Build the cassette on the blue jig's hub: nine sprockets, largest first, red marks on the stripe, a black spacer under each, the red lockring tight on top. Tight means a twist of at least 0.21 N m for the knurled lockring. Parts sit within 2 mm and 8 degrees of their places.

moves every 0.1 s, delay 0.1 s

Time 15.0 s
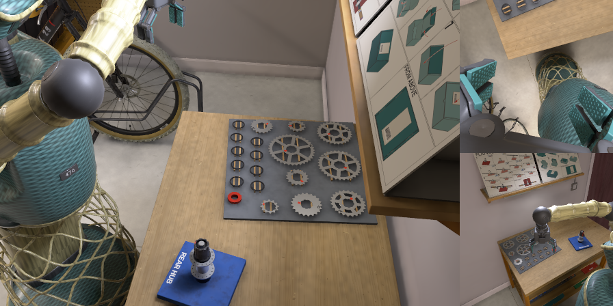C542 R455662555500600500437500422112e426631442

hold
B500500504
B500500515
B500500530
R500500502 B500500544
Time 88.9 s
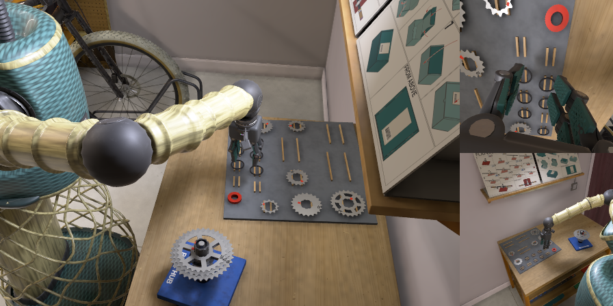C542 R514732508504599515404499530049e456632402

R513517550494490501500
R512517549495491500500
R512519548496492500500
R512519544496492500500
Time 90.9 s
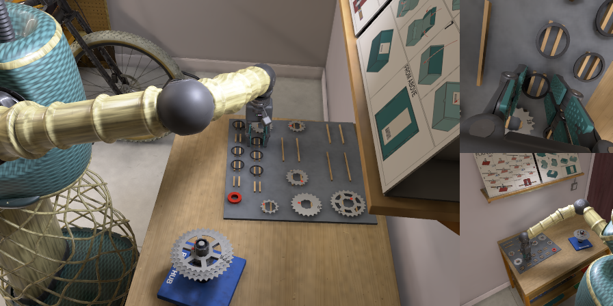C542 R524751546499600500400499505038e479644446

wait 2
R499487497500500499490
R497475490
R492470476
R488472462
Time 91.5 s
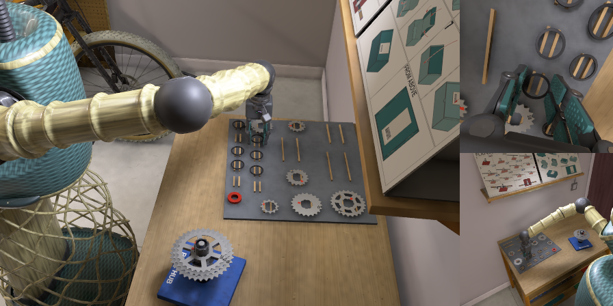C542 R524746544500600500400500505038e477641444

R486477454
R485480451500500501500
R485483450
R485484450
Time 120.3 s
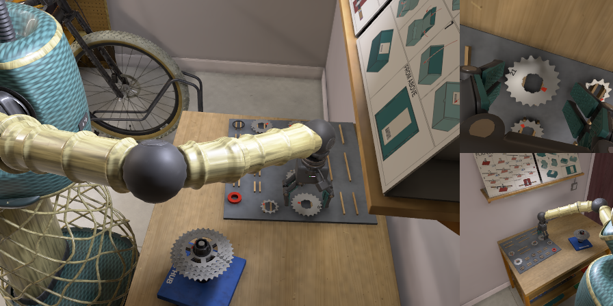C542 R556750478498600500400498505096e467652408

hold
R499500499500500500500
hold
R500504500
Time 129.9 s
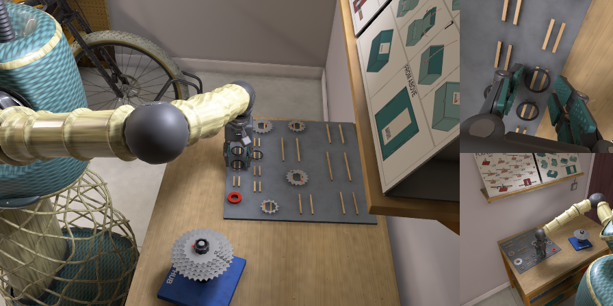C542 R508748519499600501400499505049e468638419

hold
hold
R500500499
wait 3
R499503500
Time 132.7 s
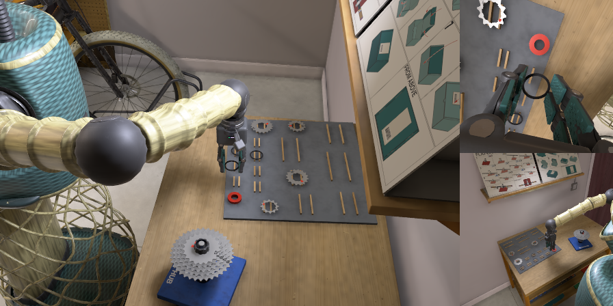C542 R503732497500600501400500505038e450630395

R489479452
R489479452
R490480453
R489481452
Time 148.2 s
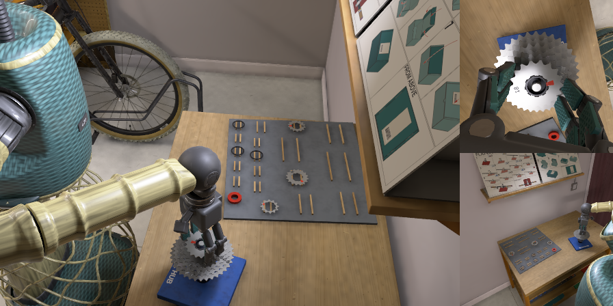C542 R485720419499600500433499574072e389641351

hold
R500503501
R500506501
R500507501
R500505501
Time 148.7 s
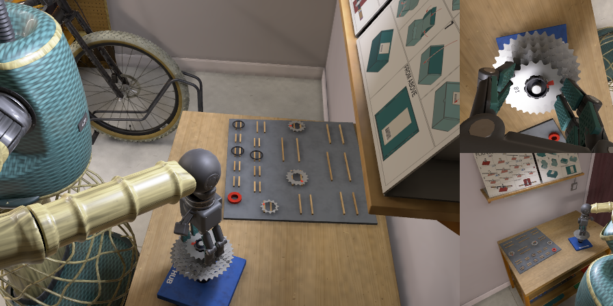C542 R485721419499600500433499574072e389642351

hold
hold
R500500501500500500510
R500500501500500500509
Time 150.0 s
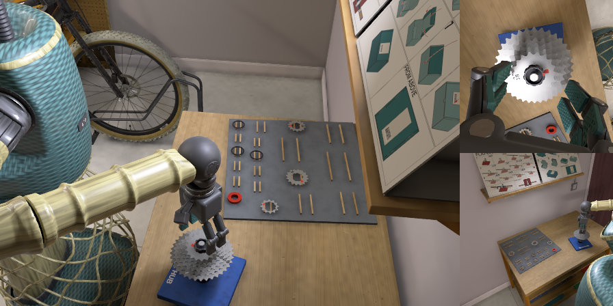C542 R485714423499600501432499573081e389639352

R509499551500494500484e537482521
R509505554500493500500e540482524
R508508554500492500500e541484526
R508509555501492500500
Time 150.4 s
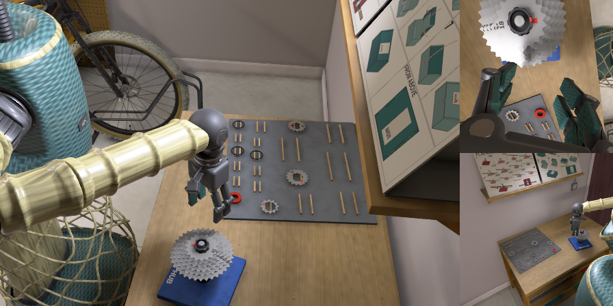C542 R489713444499600500425499566065e404630360

R509511555501492500500
R509512554501491499500
R509512554501491499500
R508512553501492500500
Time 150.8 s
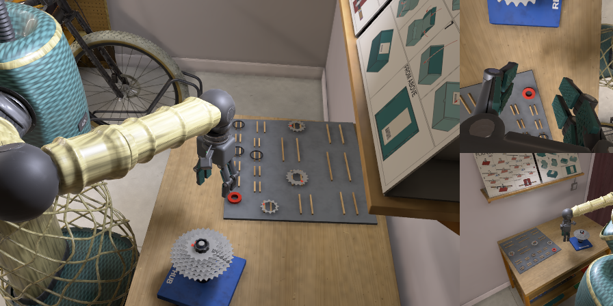C542 R493718467499600500417499556065e423624374

R508513553501492500484
R509514554501491500500
R509514554501491499500
R508515553500492499500e537505540
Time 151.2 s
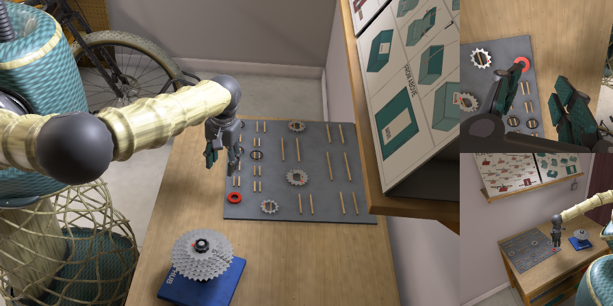C542 R497724490498600500411499545049e440622391

R509514553500492500500
R509514553501492500500
R509514553501491499500
R508514553501491499500
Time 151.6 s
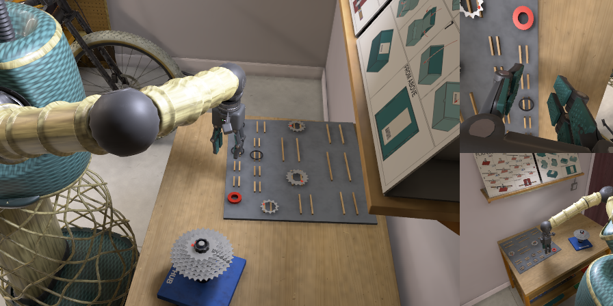C542 R500729510498600500406499535049e456624409

R508514553501492500500
R509515553501492500500
R509514553501491499500
R508515552501491499500
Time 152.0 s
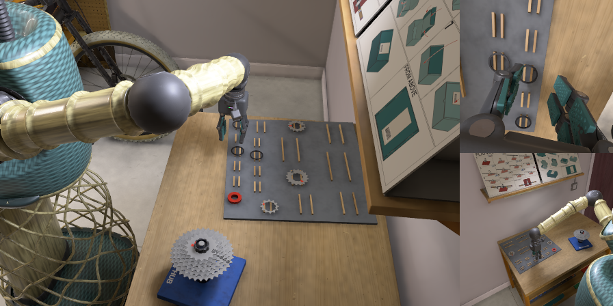C542 R505736536498600500402498521049e469629430

R509516552500492499500
R509518551500493499500
R508518549501494499500
R506516539501495500500
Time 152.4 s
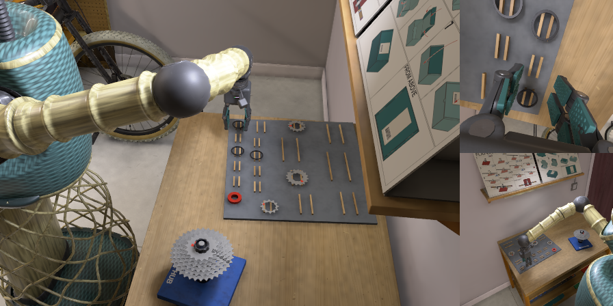C542 R508743558499600500400499509049e477636451

R505513526501496500500
R503507512
R501502503
hold
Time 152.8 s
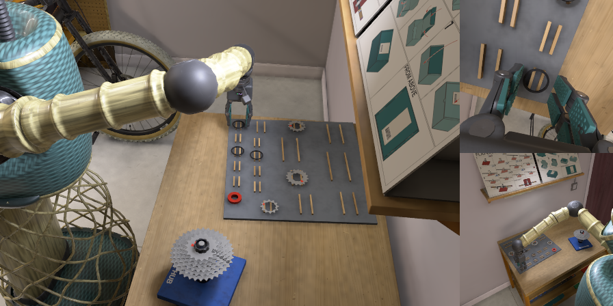C542 R510748568498600500400498505049e481643462

R500500500
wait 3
R500501499
hold
hold
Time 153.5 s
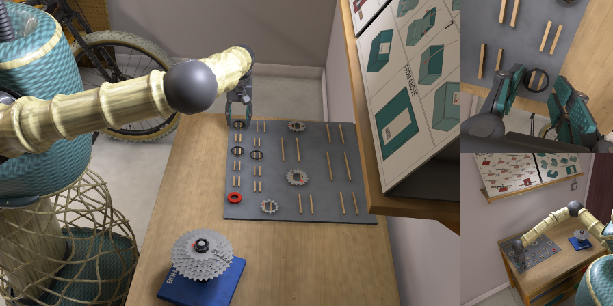C542 R510748568499600501400499505049e481643462

hold
R500503500
R499506499
R499507499
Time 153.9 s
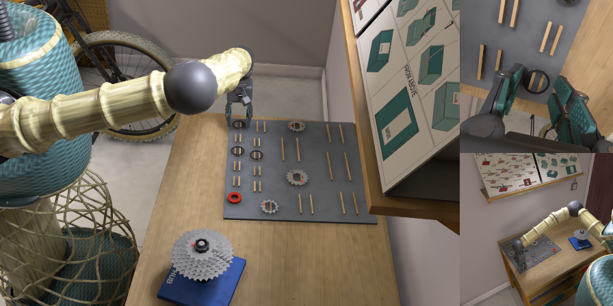C542 R510749568499600501400499505049e481643462

R500506500
hold
hold
R500500500500500500483
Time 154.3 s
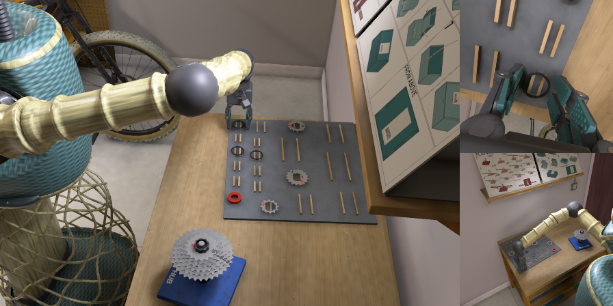C542 R510751568499600501400499505049e481644462

hold
hold
hold
hold
R500499500500500499491
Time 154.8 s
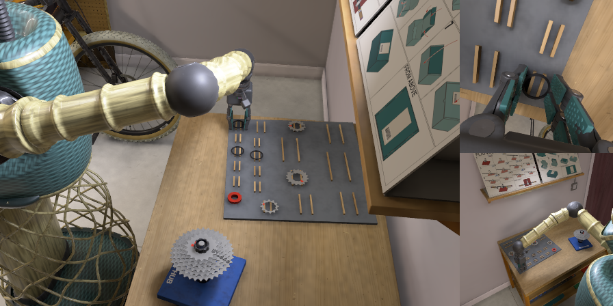C542 R510751568498600501400498505038e481644462

hold
hold
hold
R499489497
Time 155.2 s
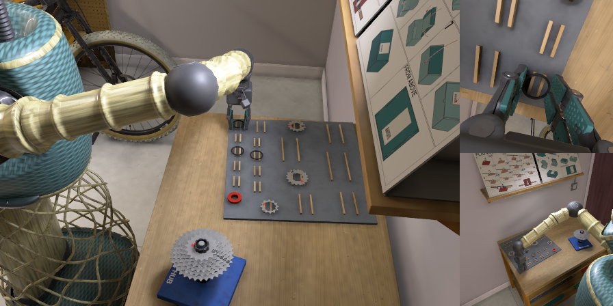C542 R510751568499600501400499505038e481644462

R498478491
R495472476
R493474462
R493479454500500501500
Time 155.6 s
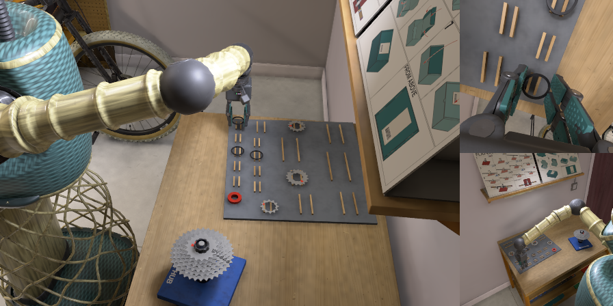C542 R509745565500600501400500505038e479639456

R493484451
R492486450
R491486449
R492487449
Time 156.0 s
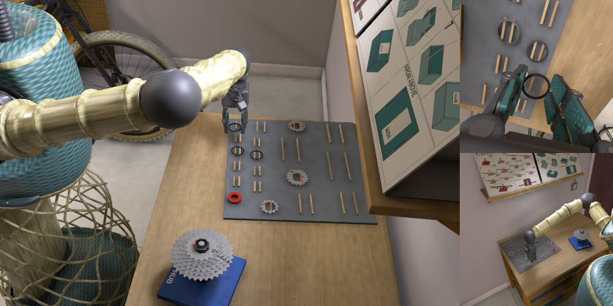C542 R506736542500600501400500505038e472633435

R492487449
R492487449
R491487449
R491487449
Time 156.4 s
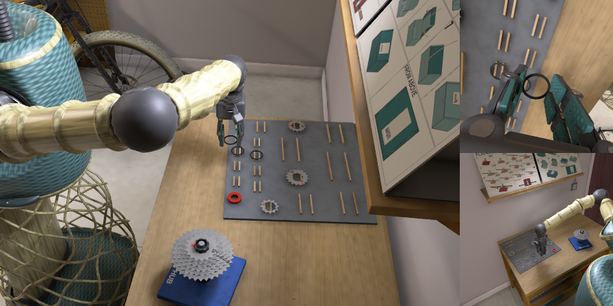C542 R502730520500600501400500505038e462629415

R492486448
R492487449
R492487450
R492487450
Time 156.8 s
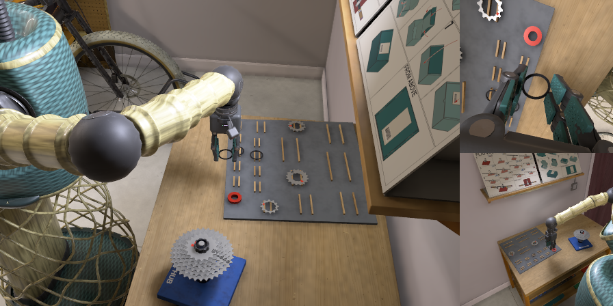C542 R498724498500600501400499505038e448628395

R492487449
R491488448
R492488448
R492488449
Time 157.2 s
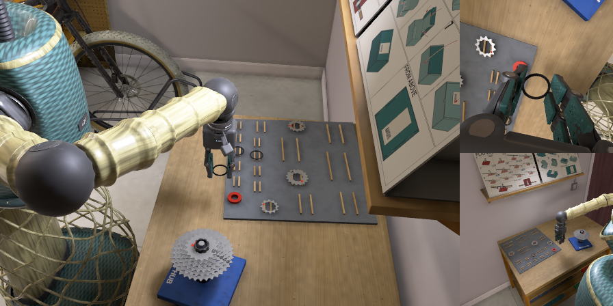C542 R494718476499600501400499505038e432629378

R491490449
R491492448
R492493448e460518470
R492496447
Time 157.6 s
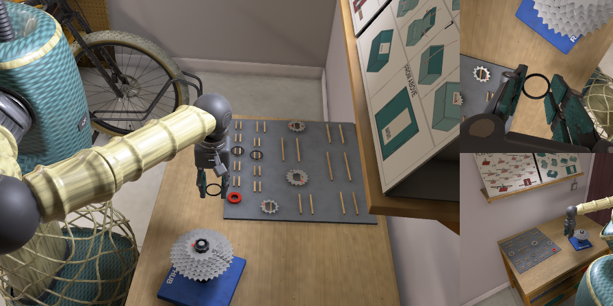C542 R490714454500600502400499504038e414633364

R492499447
R492502448
R492504451
R493506460
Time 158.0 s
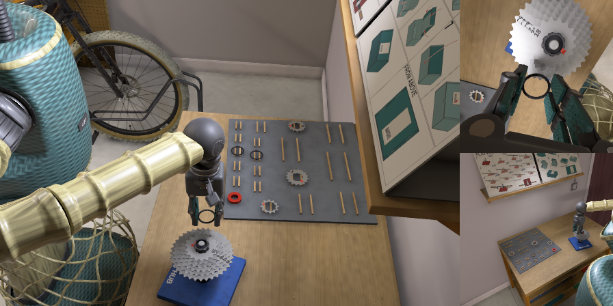C542 R487713431500600502400499505038e397642353

R496507472
R499507487
R500506497
hold
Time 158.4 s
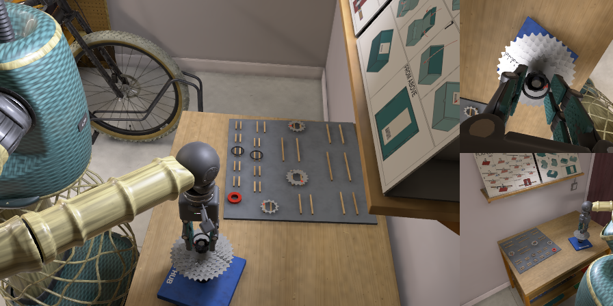C542 R485716419499600501400499505038e388648348

hold
hold
R500503500
R499505500
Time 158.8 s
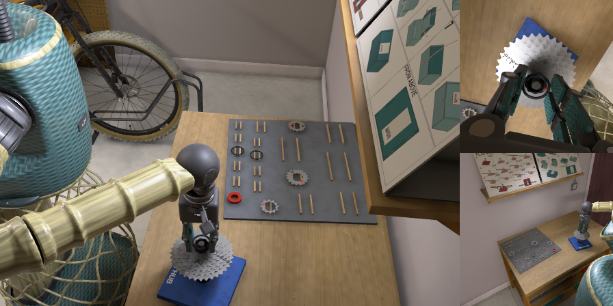C542 R485717418499600501400499505038e388648348

R499504500501500500500
R500502500
R501500501
R501500502
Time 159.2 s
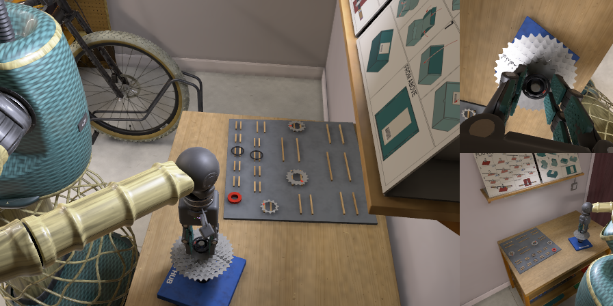C542 R484718418499600502400499505038e388649348

R500501501
R499501500
hold
hold
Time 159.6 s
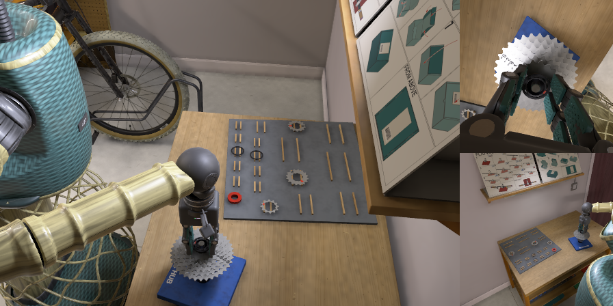C542 R485719418499600502400499505038e388649348

R500503501
R500506501
R500505501
hold
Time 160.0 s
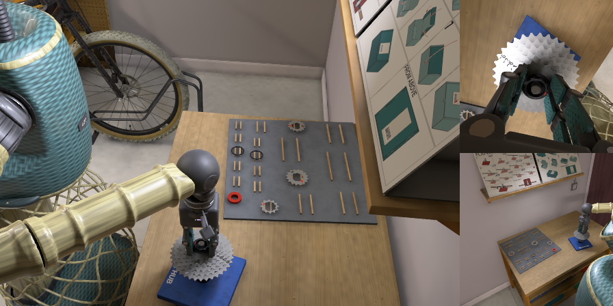C542 R485720418499600502400499505038e388649348

hold
R500500500500500500510
R500500500500500500509
hold
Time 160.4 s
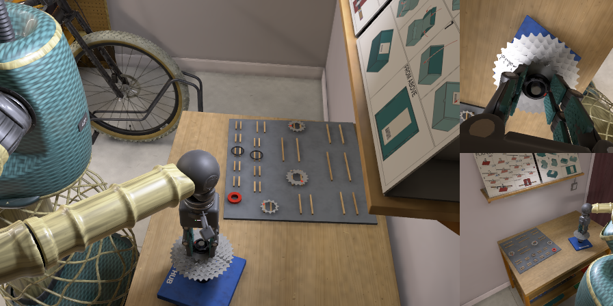C542 R485720418499600502400499505043e388649348

hold
hold
hold
R500489502
R502479504
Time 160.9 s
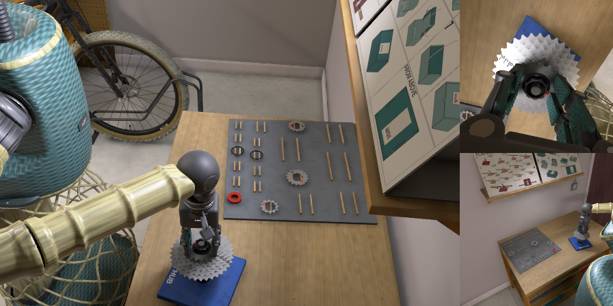C542 R485720418499600502400499505047e388649348

R510478514
R519484526e528483514
R527493536e540483519
R531501540500500500515e546482524
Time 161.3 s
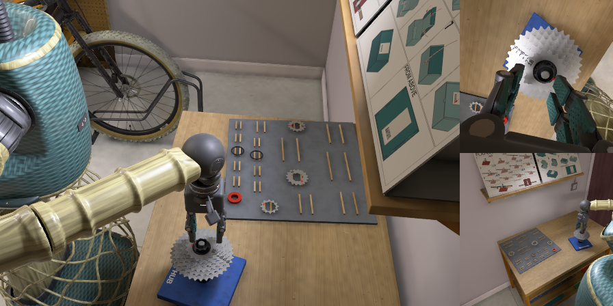C542 R489712424499600502400499504047e394644351

R532506542e547483527
R531510542e547487529
R531513541e545491529
R531515540500500499514e544494530
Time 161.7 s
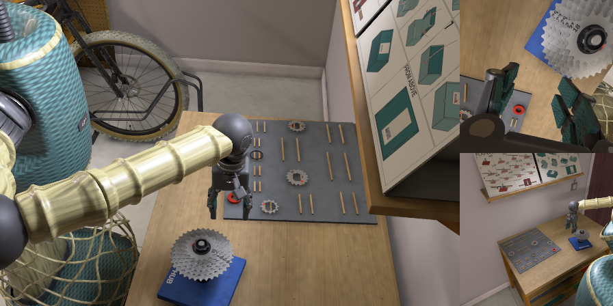C542 R503715441498600501400498505062e414637363

R531516540e543498531
R530517540e542501532
R530519540e541504532
R530520539
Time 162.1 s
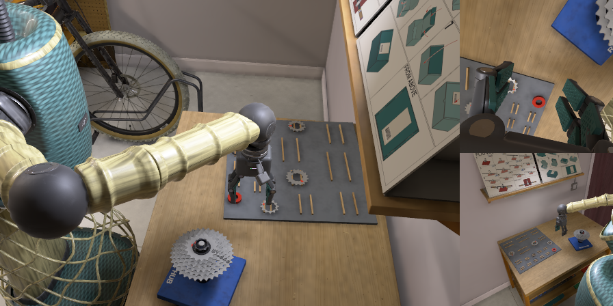C542 R515721456499600501400498505076e434635376

R530521539500500499500
R529521539
R529521539
R530521539
